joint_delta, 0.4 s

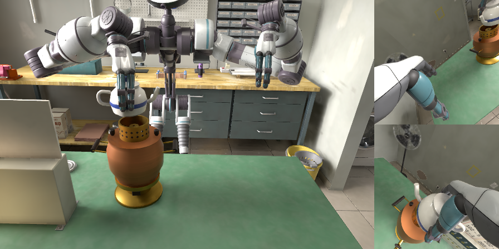R joints 102 42 -61 112 60 -91 51, 728 -99 1195, 1 0 -100, 98 19 1, 112, tips 21 -7 154, 30 126 154, 5 125 155. L joints 67 66 -11 125 75 -98 29, 580 373 1233, 0 0 -100, -98 18 0, 114, tips 22 10 153, 30 -121 156, 6 -127 154. Torso joints 485. Base. Camera 1518 78 1482, -90 2 -43, 1 100 2

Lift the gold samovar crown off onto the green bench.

R481600529608543493522485t501536502i500476504m500487501 L606392367494449480528501t500500500i500495499m500500500 B500500500
